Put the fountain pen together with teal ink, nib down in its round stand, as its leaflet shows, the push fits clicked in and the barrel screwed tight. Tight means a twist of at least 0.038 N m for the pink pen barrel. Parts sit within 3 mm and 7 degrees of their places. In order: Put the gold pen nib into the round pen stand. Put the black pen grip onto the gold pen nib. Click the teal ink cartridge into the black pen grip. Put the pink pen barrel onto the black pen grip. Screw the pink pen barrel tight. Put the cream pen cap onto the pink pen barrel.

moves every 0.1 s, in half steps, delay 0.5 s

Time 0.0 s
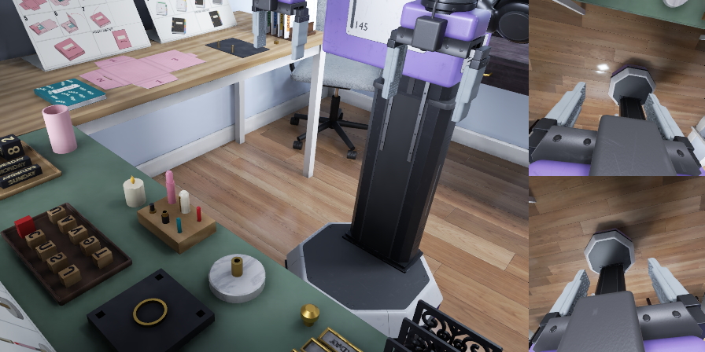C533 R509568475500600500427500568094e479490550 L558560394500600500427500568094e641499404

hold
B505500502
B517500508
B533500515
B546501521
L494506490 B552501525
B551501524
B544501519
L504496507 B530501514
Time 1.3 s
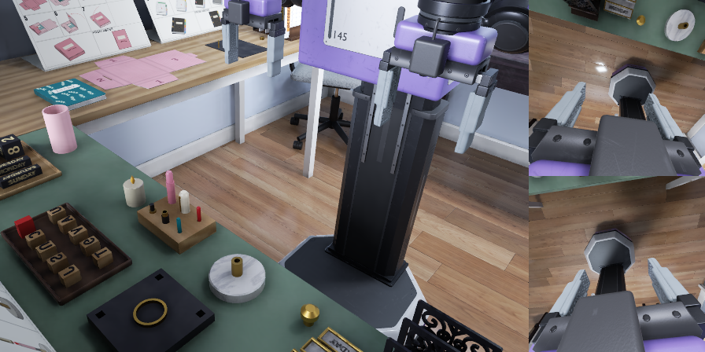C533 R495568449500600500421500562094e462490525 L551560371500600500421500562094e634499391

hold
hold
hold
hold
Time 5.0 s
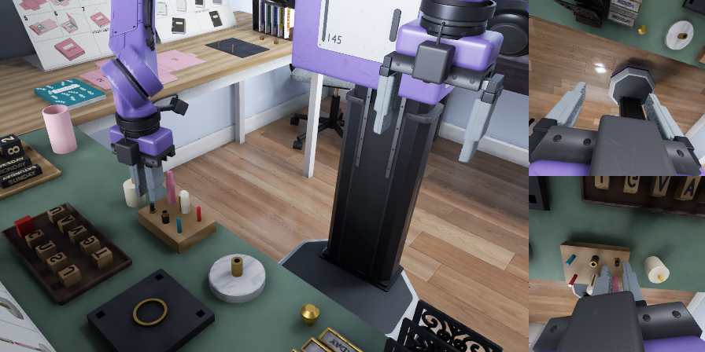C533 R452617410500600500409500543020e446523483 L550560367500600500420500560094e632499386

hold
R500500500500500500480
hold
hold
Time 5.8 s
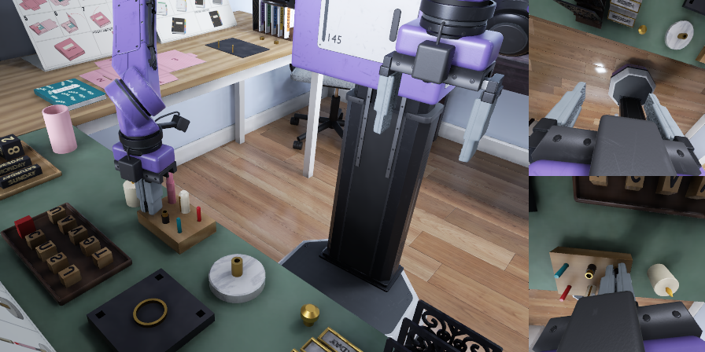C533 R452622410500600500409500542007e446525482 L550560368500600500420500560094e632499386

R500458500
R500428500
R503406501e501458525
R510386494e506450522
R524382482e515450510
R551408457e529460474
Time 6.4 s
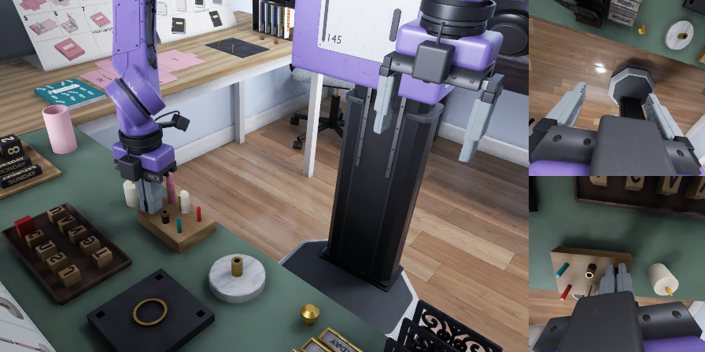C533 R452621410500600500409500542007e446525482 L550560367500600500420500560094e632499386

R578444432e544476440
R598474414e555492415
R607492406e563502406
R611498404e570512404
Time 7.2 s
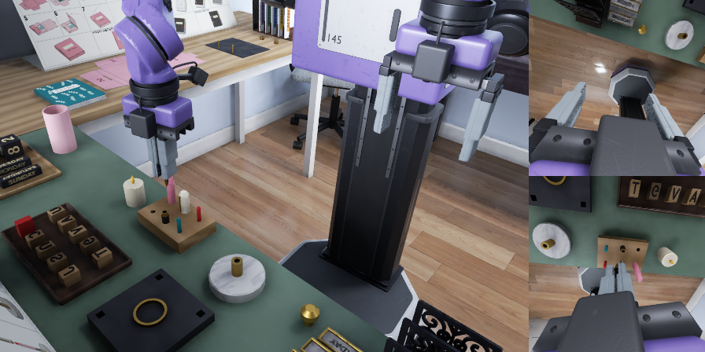C533 R465596399500600501409499543007e452513479 L550560368500600500420500560094e632499386

R567556440e561554442
R540568465e536550463
R518564483
R506546494
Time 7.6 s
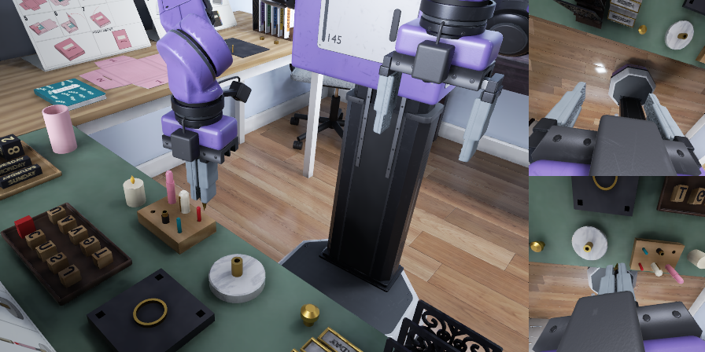C533 R483596384500600501410500543007e465515463 L550560368500600499420500560094e632499386

hold
R500510500
hold
hold
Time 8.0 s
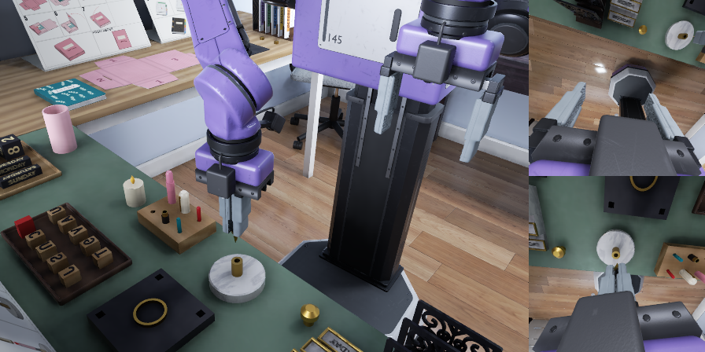C533 R494604374500600500409500542007e476523453 L550560367500600500420500560094e632499386

hold
hold
R497512502
R496524505
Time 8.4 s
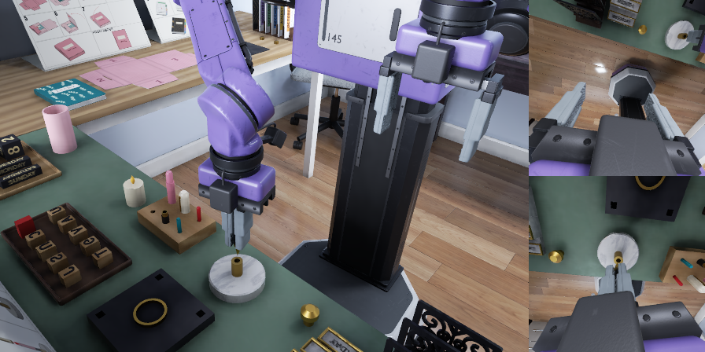C533 R494608374500600500410500543007e477526452 L550560368500600500420500561094e632499386

R496534505
R498538504
R500536500
R500530500
R500518500
hold
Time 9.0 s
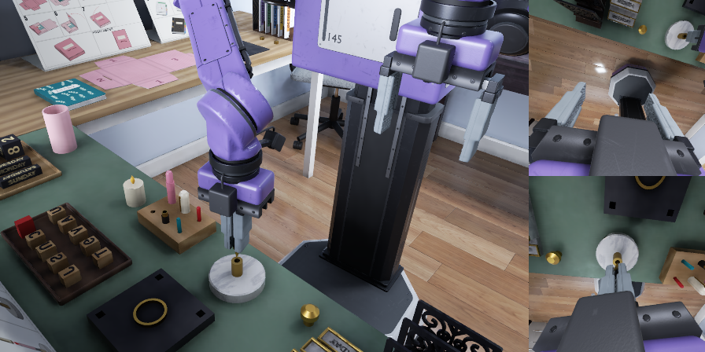C533 R493611374500600500409500543007e476527452 L550560368500600500420500560094e632499386

hold
hold
R500500500
hold
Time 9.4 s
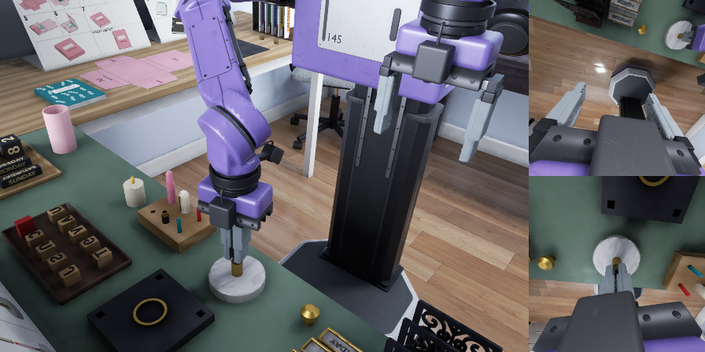C533 R493616375500600500409500542007e477530451 L550560367500600500420500560094e632499386

R500500500500500500515
hold
hold
hold
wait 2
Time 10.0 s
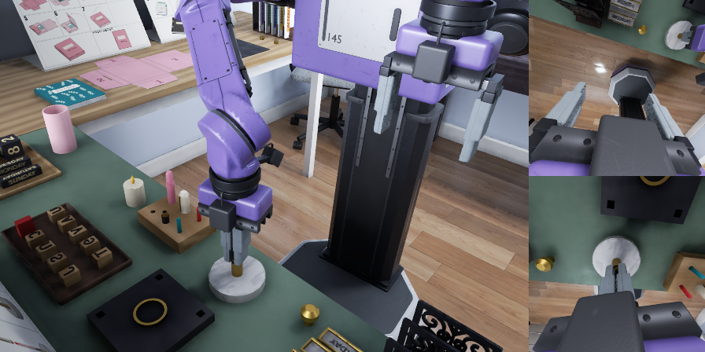C533 R493617375500600500409500543009e477530451 L550560367500600500420500560094e632499386

R500478500
R497456502
R486428512e478456522
R470414529500500500503e461444536
R440430553e439444554
R416458574e424450569
R399486588e417464580
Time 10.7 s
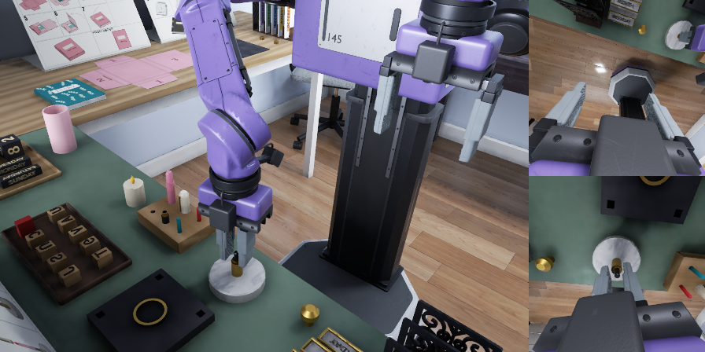C533 R493616375500600500409500543022e477530451 L550560367500600500420500560094e632499386

R393498594e418474586
R394502596e424482588
R398502591502500499503e433486587
R416504578e448492574
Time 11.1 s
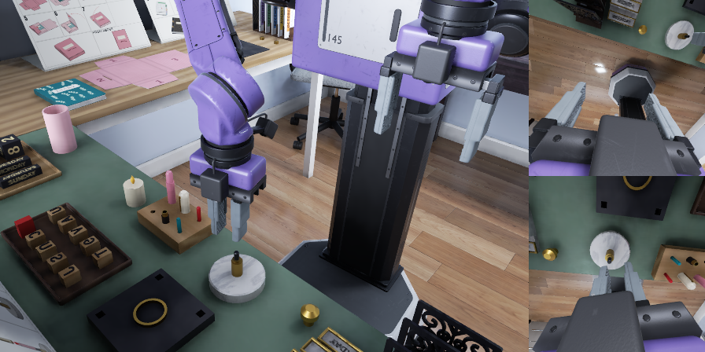C533 R488604379500600499409500542025e468520459 L550560367500600500420500560094e632499386

R434504559e463496556
R459504537
hold
hold
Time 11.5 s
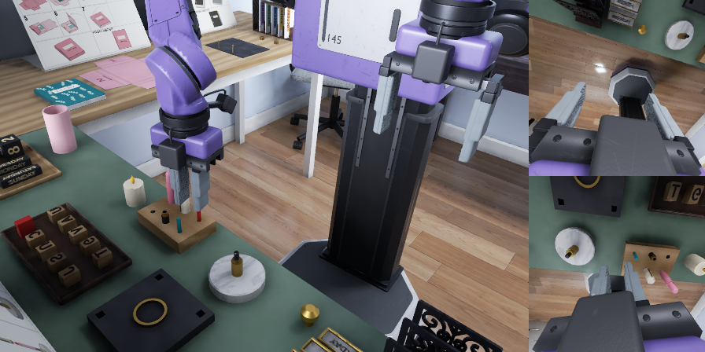C533 R473603392500600499409500542025e458517469 L550560367500600500420500561094e632499386

hold
hold
hold
hold
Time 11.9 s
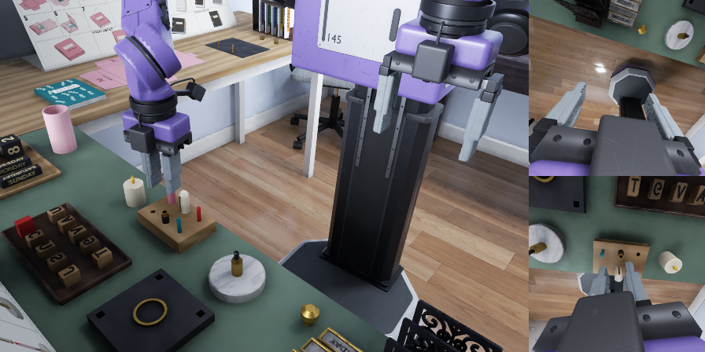C533 R461603402500600499409501542028e451515479 L550560368500600500420500560094e632499386

hold
R500520500
R500542500500500500497
R500574500
R500592500e497548479
R500590500e497552479
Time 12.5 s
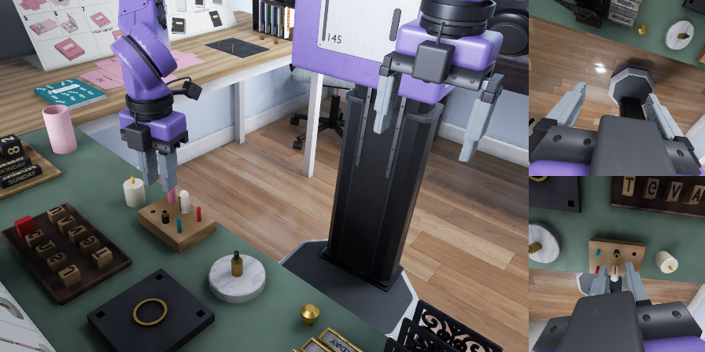C533 R460603403500600500409500542028e450515480 L550560368500600500420500560094e632499386

R501576502
R500546500
R501524502
hold
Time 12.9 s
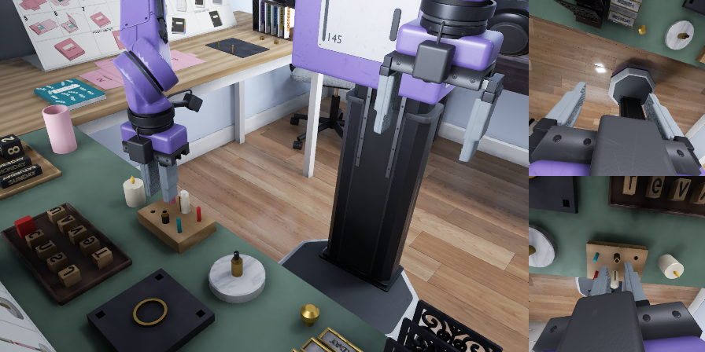C533 R460611403500600500409500543025e450518478 L550560368500600500420500561094e632499386

hold
hold
hold
R498500501500500500475
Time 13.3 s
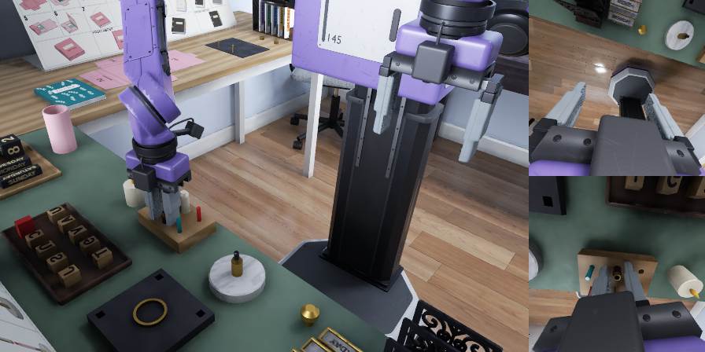C533 R460622403500600500409500542025e450525475 L550560367500600500420500560094e632499386

hold
hold
R500500500
hold
hold
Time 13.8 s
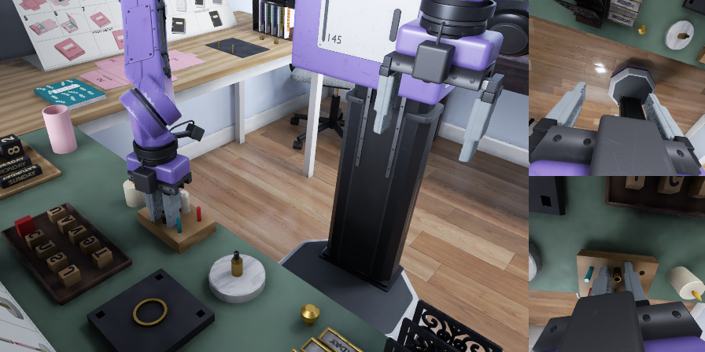C533 R460623403500600500409500542025e450525475 L550560368500600500420500560094e632499386

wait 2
R500482500
R500460500
R500430500
R503406498e502452520
R516396488e510450510
R534400471e521456492
R561428449e536472463
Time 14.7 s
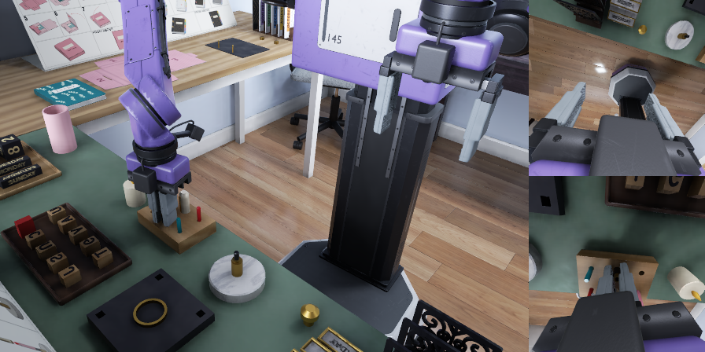C533 R460622403500600500409500542012e450524476 L550560367500600500420500560094e632499386

R580460431e548492440
R594484418e560506424
R599496415e569514419
R601500414e573522419
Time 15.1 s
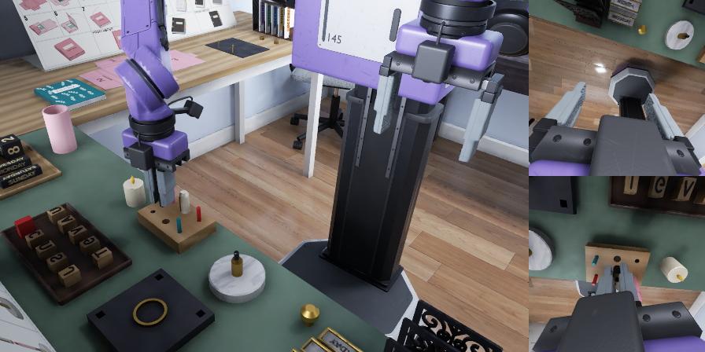C533 R460609403500600499410500543012e450518478 L550560368500600500420500560094e632499386

R599504415498500501500e578530423
R591520425
R574538436
R549550458
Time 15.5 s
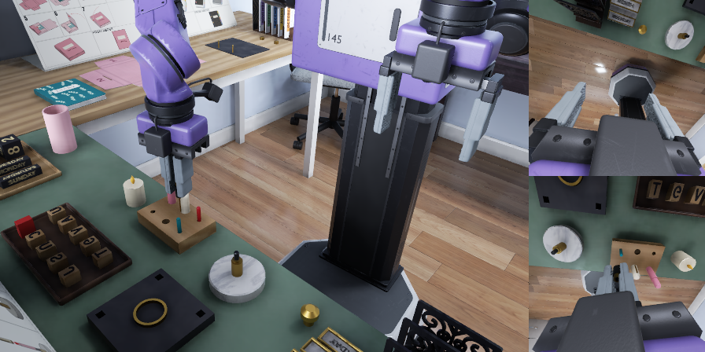C533 R471600393500600500410500543012e458515470 L550560368500600500420500560094e632499386

R525550476
R508536491
hold
hold
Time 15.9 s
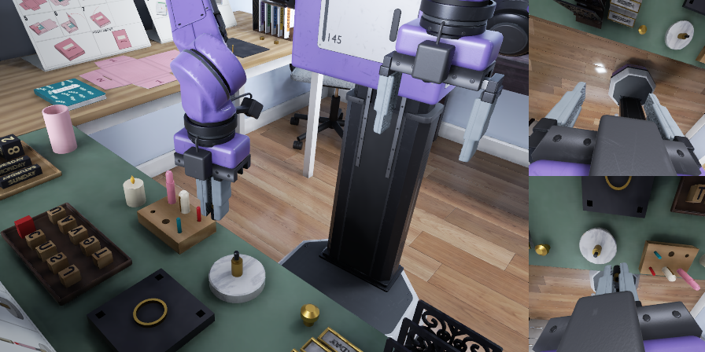C533 R489602379500600501409499542012e473521455 L550560368500600500420500561094e632499386

hold
hold
R501504502
R501508502
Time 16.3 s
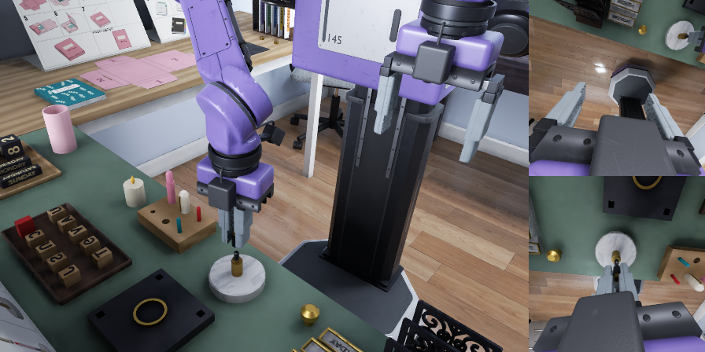C533 R493608375500600500409500542012e476526452 L550560367500600500420500560094e632499386

R501512502
R502514499
R500514500
R500514500
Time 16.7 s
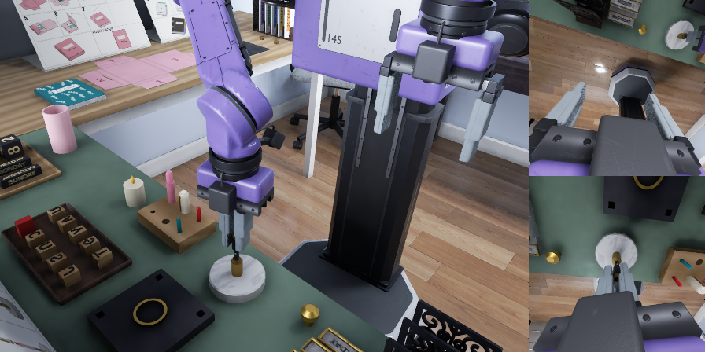C533 R493609375500600500409500542012e476526452 L550560367500600500420500560094e632499386

hold
hold
hold
hold
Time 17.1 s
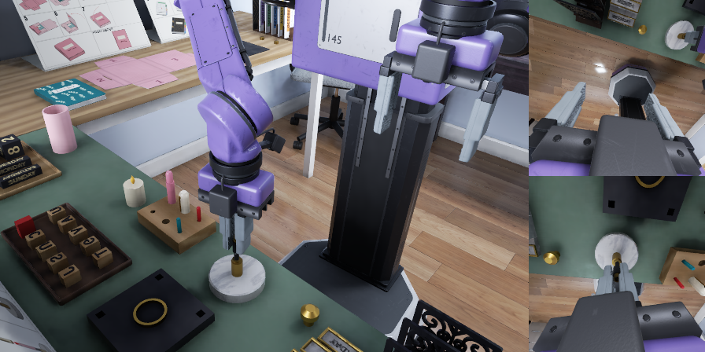C533 R494611375500600500409500542012e477527452 L550560368500600500420500560094e632499386

R500508500
R500514500
R500520500
R500520500
R500518500
R500520500
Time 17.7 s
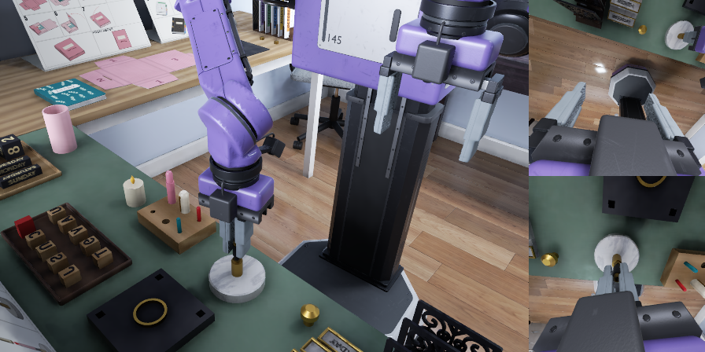C533 R494613375500600500409500542012e477528451 L550560367500600500420500560094e632499386

R500522500
hold
hold
R500510500e494510501
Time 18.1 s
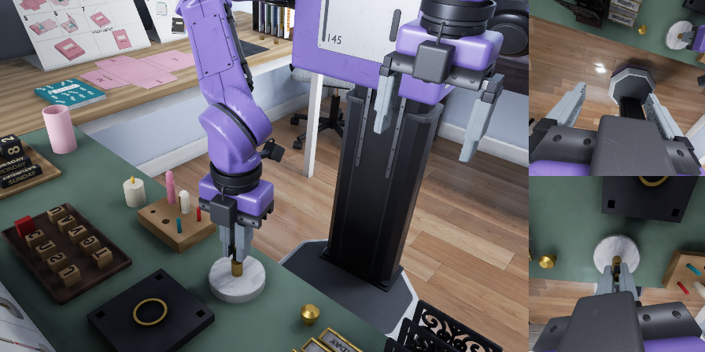C533 R494615375500600500409500542012e477529451 L550560368500600500420500560094e632499386

R500502500502500499514
R500500500
hold
hold
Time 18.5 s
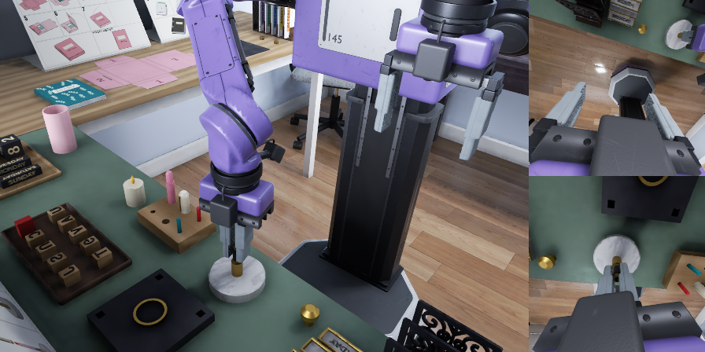C533 R494615375499600499410500543012e477529451 L551560368500600499420500561094e632499386

hold
hold
hold
hold
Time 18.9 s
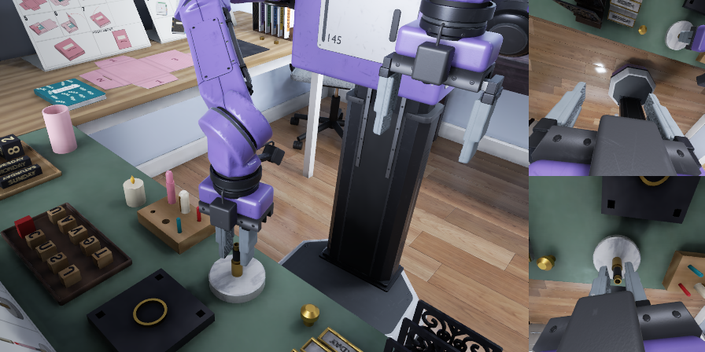C533 R493615374500600500410500543026e477530451 L550560367500600500420500560094e632499386

hold
R501478502
R498458504
R479434516
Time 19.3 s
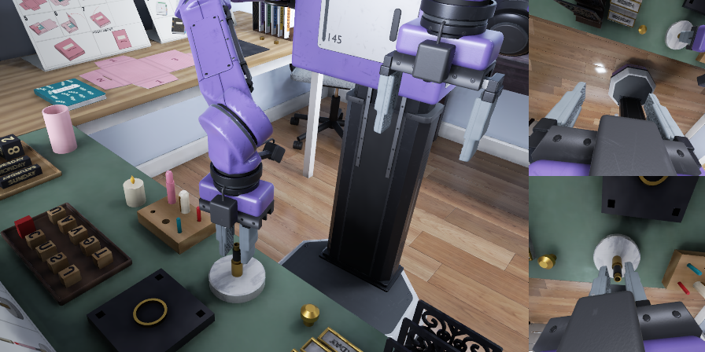C533 R494615375500600500410500543026e477530451 L550560368500600500420500560094e632499386

R458428536
R430442559e433446560
R409468578500500500497
R398490587
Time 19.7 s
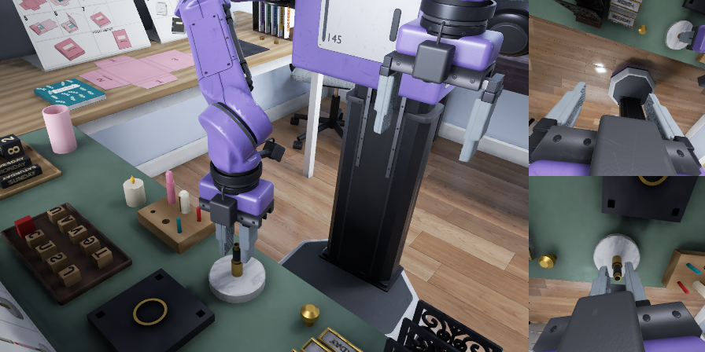C533 R494614375500600500410500543026e477530451 L550560368500600500420500560094e632499386

R398500587
R414504575e439486570
R434504559e453496555
R459502537
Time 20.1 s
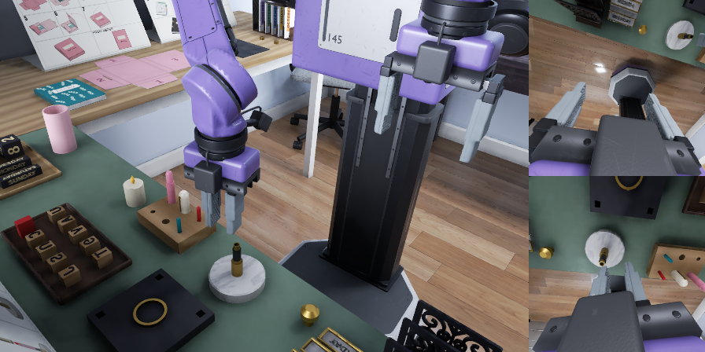C533 R487603380499600500410500543026e471521456 L550560367500600500420500560094e632499386

hold
hold
hold
hold
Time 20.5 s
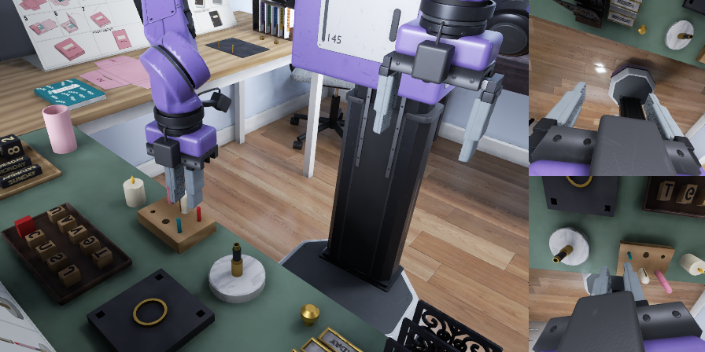C533 R471603393500600499410500543023e459516469 L550560368500600500420500561094e632499386

hold
hold
R500518500
R500540500500500500497
